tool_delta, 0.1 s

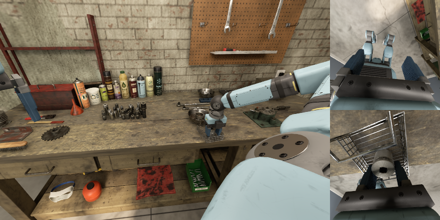R 256 459 580, 0 100 0, 99 0 11, 46. L -263 116 163, 0 100 0, 63 0 78, 94. Camera 500, 0 49 87, 100 0 0

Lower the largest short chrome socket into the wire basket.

R500500502500500500513 L500501500
